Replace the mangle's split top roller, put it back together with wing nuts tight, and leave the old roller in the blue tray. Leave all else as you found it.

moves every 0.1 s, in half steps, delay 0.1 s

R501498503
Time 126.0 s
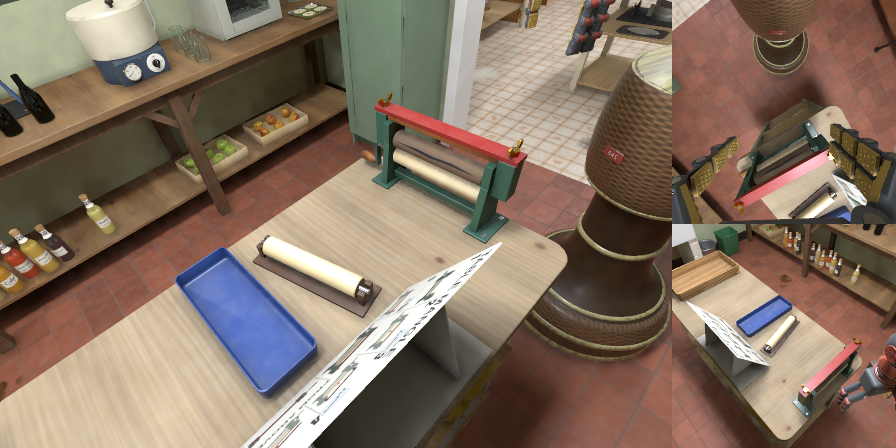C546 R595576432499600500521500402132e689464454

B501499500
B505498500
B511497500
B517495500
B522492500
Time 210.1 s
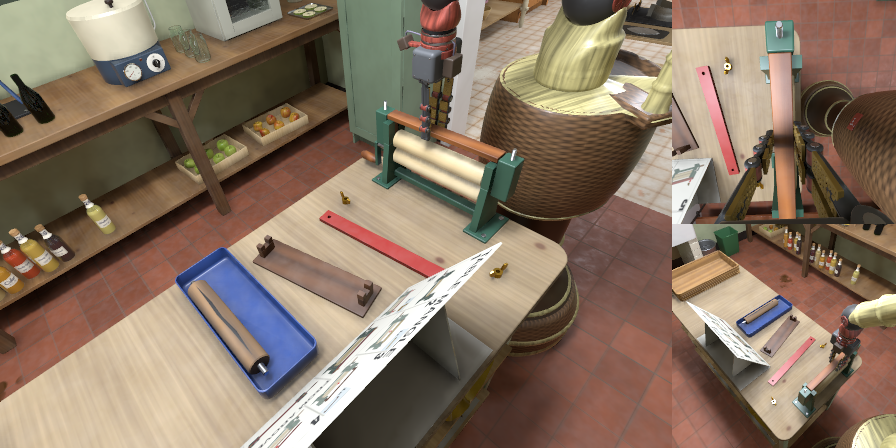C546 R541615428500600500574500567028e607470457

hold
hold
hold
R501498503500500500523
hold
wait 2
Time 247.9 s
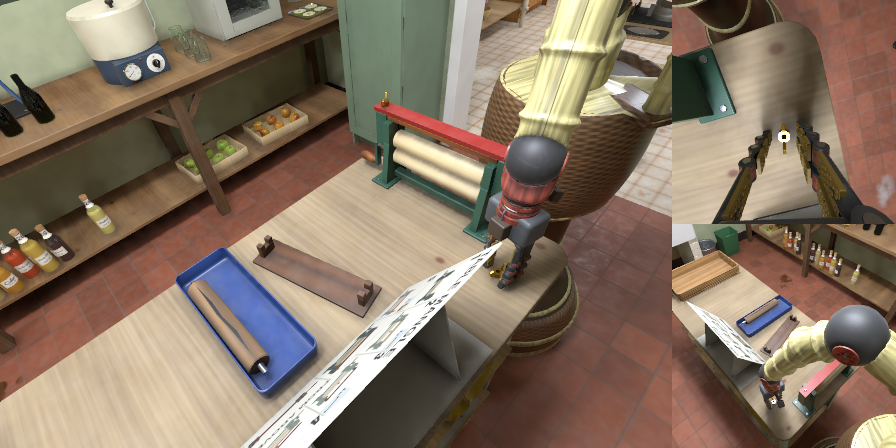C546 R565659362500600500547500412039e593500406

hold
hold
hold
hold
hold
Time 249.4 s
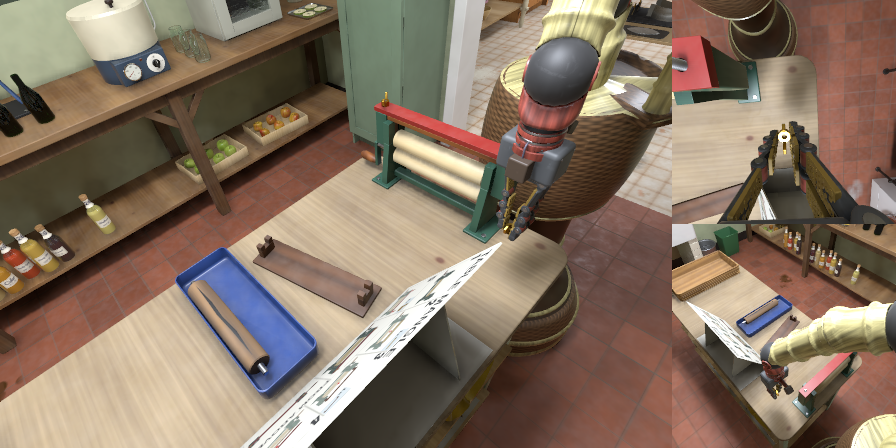C546 R566626365500600499567499426017e603481424

R510396539503418499500
R512410544501408498500
R511424548500402500500
R512440551502398501500
R512452551503396499500
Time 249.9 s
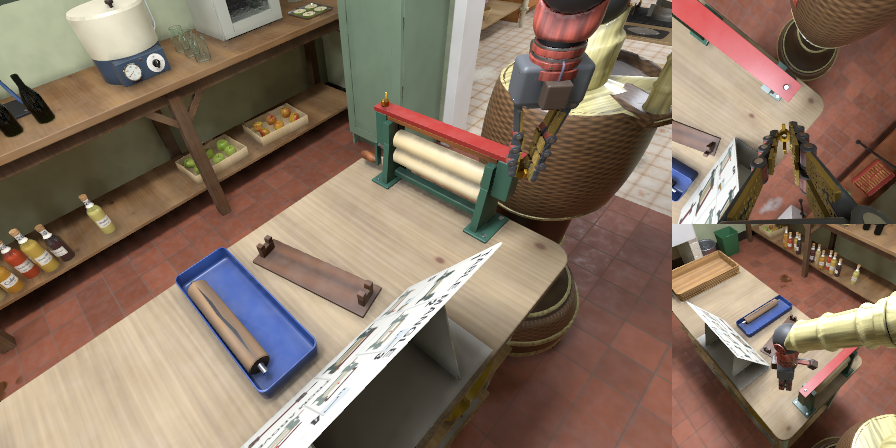C546 R569602376499600499600501496017e615469443

R512464551503394499500
R512476551501392498500
R512490551500396500500
R511504548500406500500
R510514537500424500500
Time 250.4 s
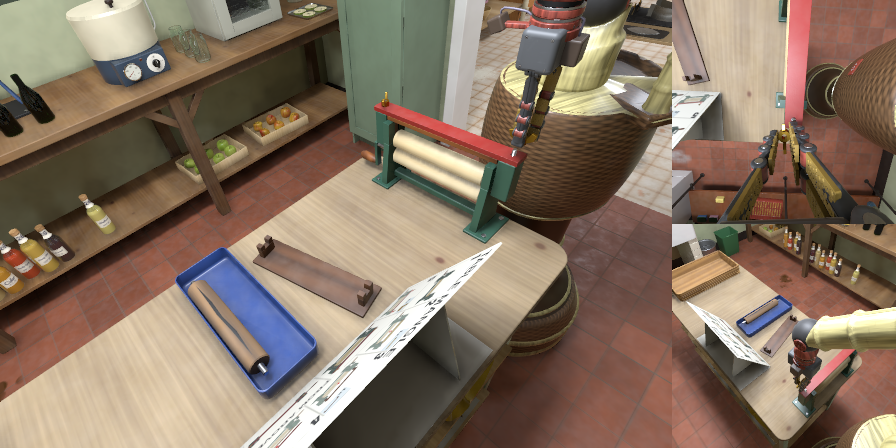C546 R572596389500600499561501579017e622465455

R507524523500450500500
R506522515502472501500
R502510507
R503498503500498500500
hold
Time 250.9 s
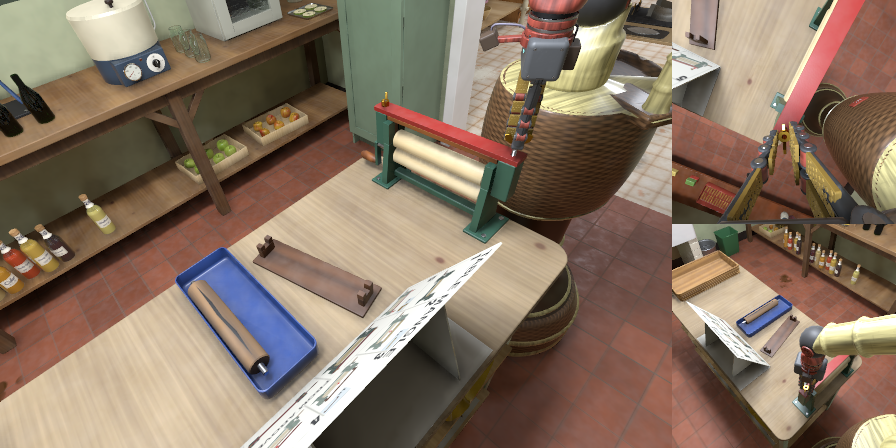C546 R573601393500600500532500595016e623466456

hold
hold
R499502502
R499506502
R499508502
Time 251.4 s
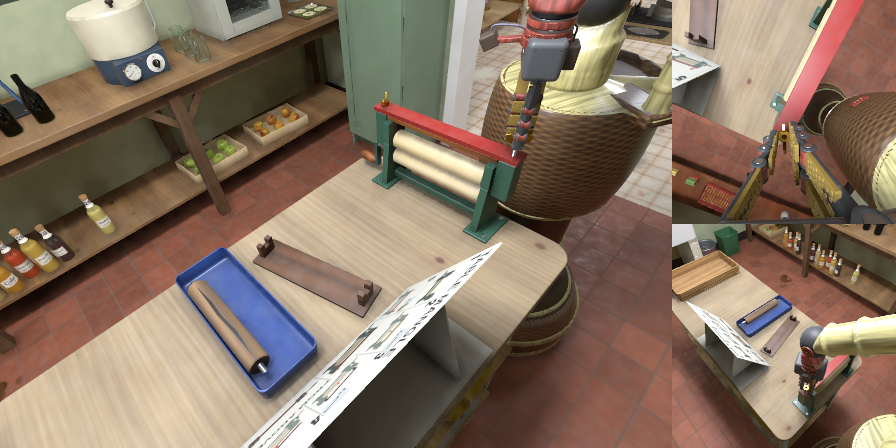C546 R573602393500600500532500595016e622466456

R501506503
R501506503
R503506503
R503506503
R501506503
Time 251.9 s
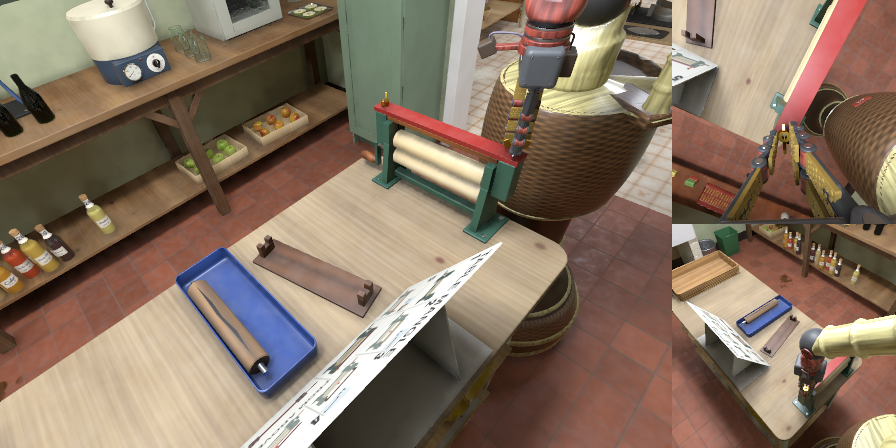C546 R573605393500600500532500595016e621466455

hold
R501500503
hold
hold
R501498503500544500500
R501498503500588500500
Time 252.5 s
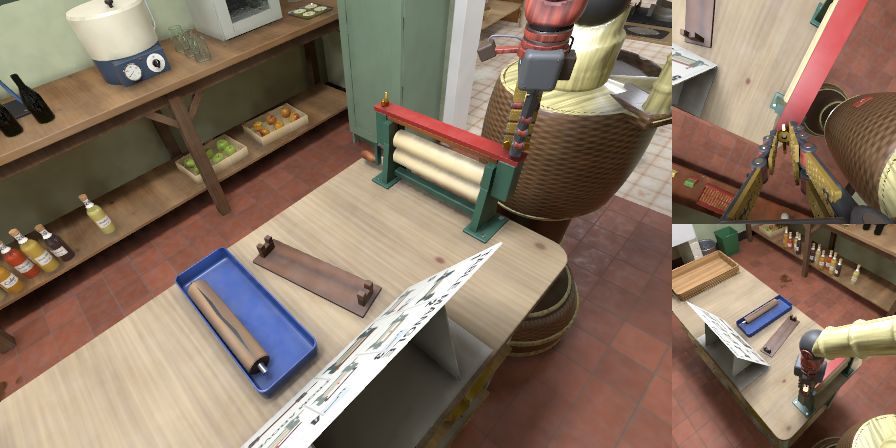C546 R573606393500600500532500595017e621467454

R501498503500608500500
R502498501502608501500
R502498501502608501500
R502498501502610501500
R502498501500610500500
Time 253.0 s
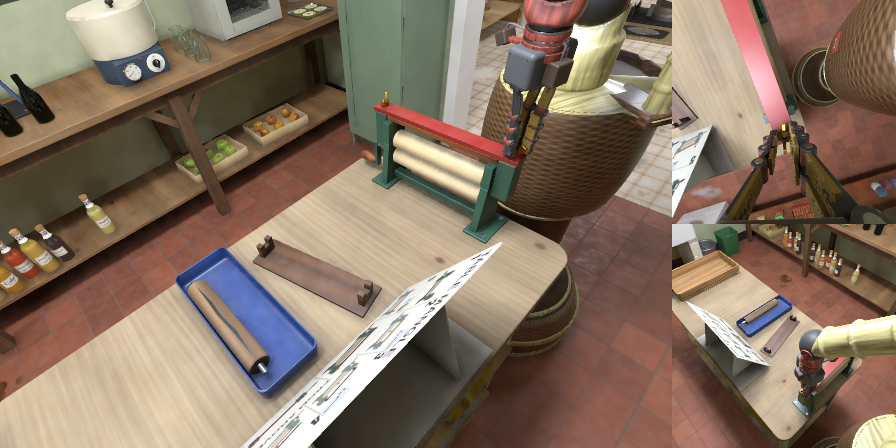C546 R573606393500600500594500533017e620467454

R502498501499608502500
R502498501499608502500
R502498501499610502500
R502498501500610500500
R502498501500610500500
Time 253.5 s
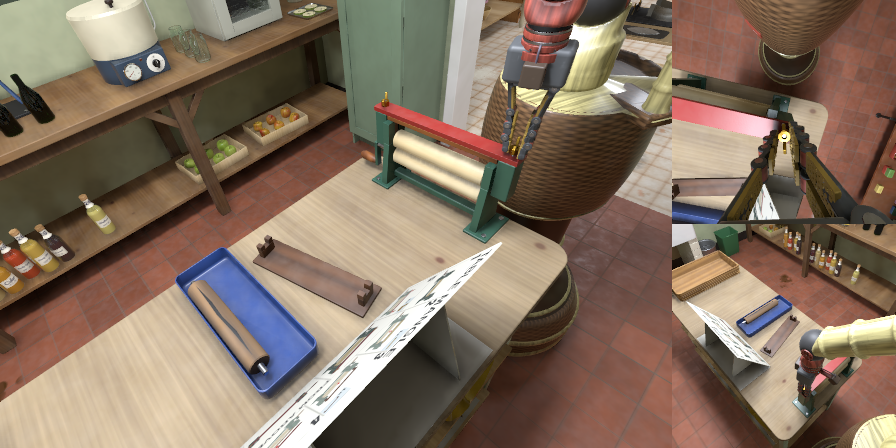C546 R573606393500600500579500439016e620467454

R502498501501608503500
R502498501501602503500
R502498501500564500500
R502498501500524500500
hold
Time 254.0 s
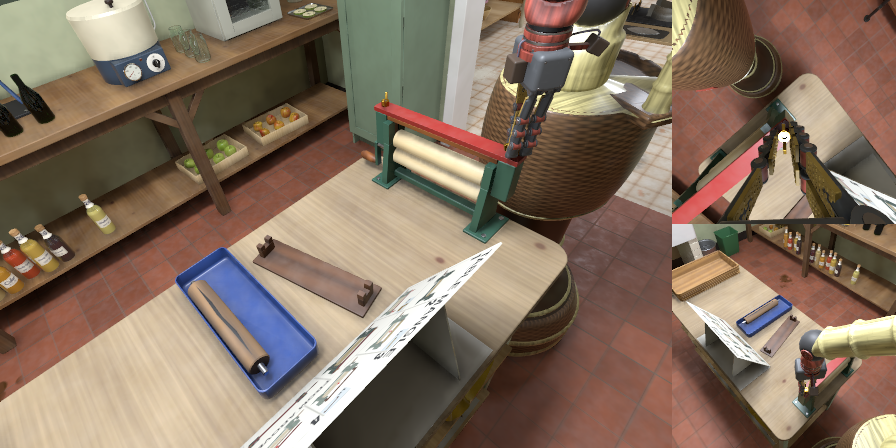C546 R573606393500600500504500400017e620467454

hold
R502498501498500499511
hold
hold
hold
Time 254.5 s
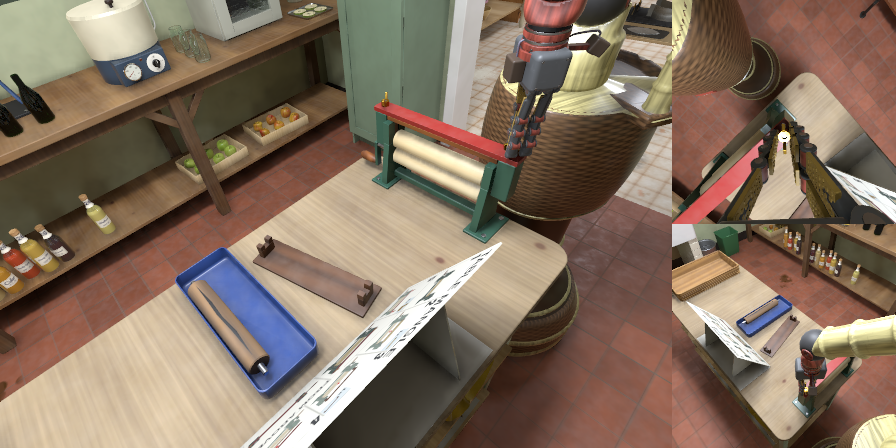C546 R573606393500600500502500400017e620467454

hold
hold
R501494504
R501482503
R501472503
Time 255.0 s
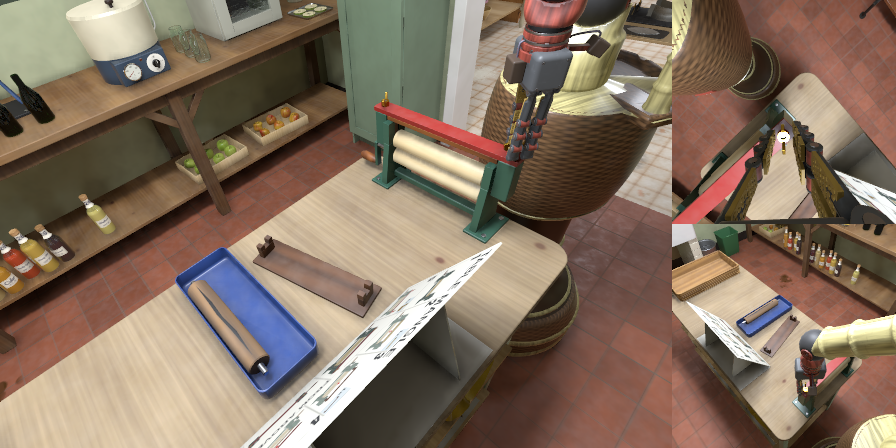C546 R573606393500600500502500400028e620467454

R501466504
R498466512
R490476535
R485490554
R489498543
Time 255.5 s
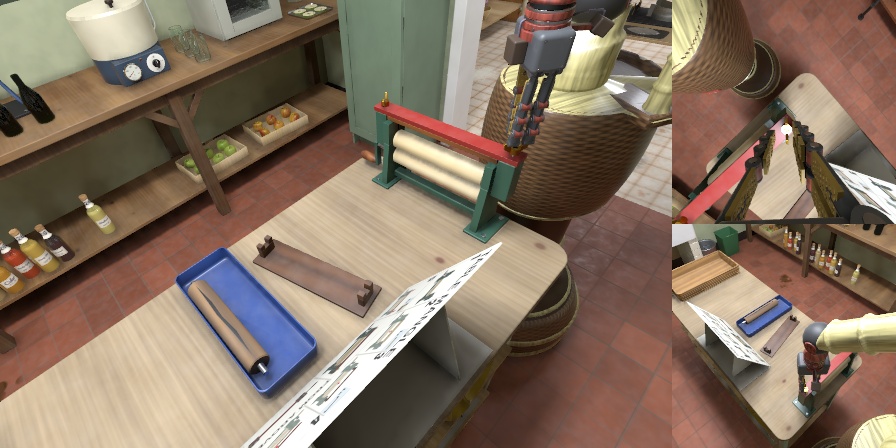C546 R572599396500600500502500400028e624465459

R496498518
hold
hold
hold
hold
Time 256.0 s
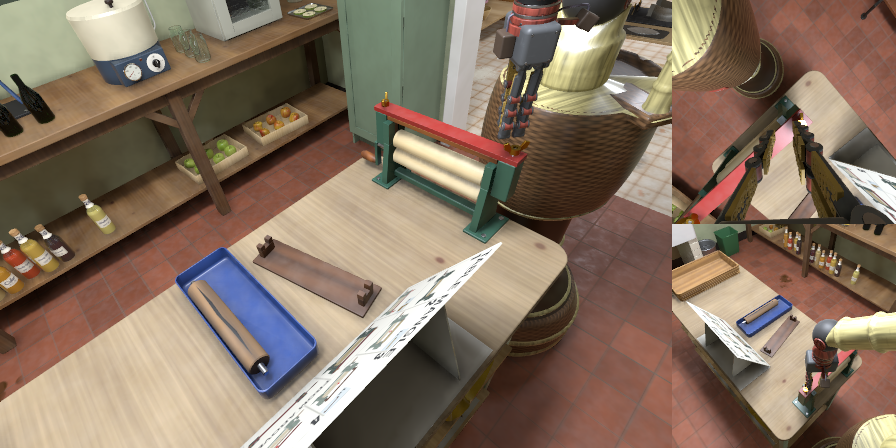C546 R570599401500600500502500400028e625465461

hold
R502498505
hold
hold
hold
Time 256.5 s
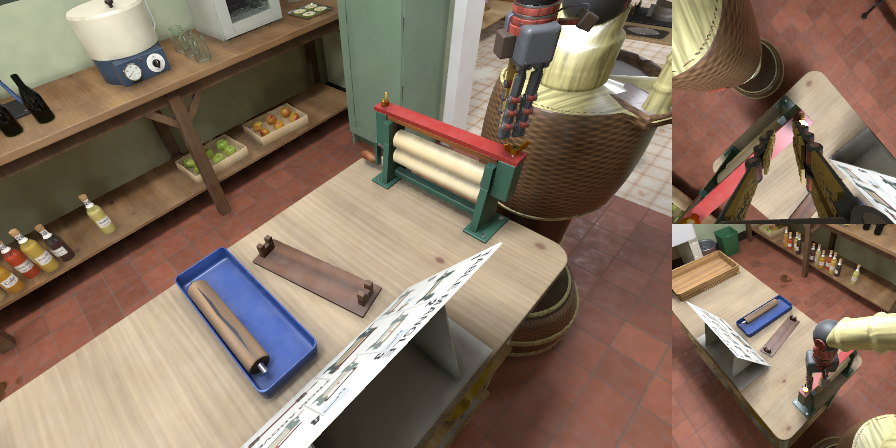C546 R570599401500600500502500400028e625465461

R501506503500500500472
R501514503
R501518503
R508516503
R541512497
R574508488499500502500
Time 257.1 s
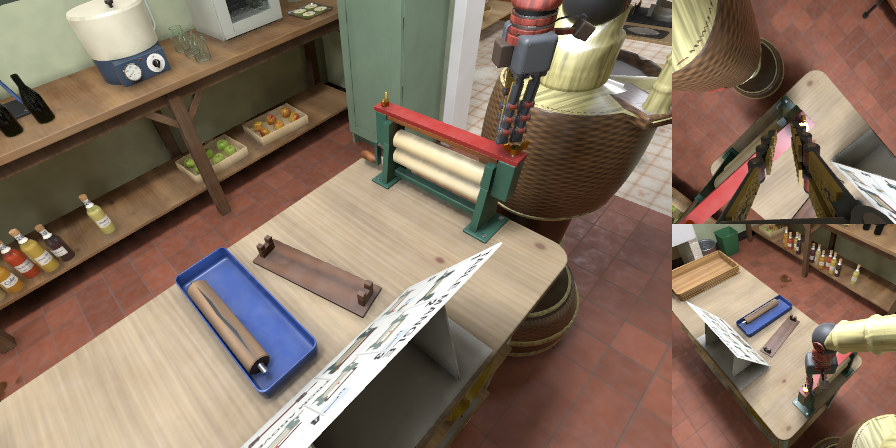C546 R570603401501600500502500400019e623465459

R569502465
R537498443
R483498433
R442500442
R415498477
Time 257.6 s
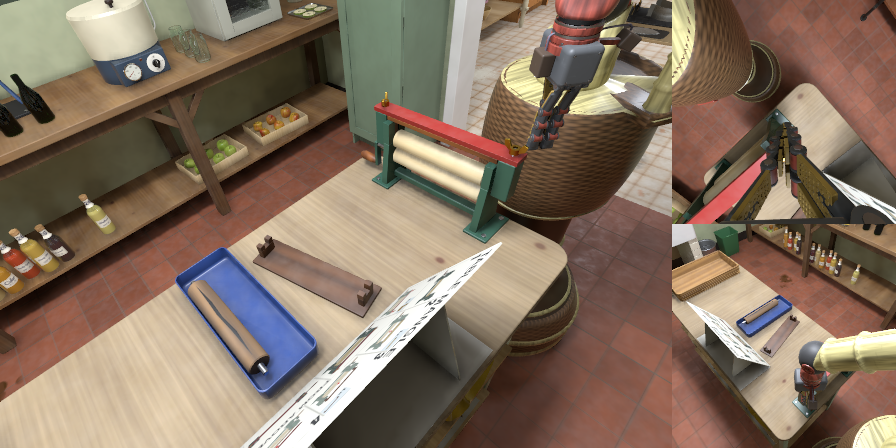C546 R581604390499600501502501400000e623466455

R412496516
R437494552
R477496572
R526496571
R568496555
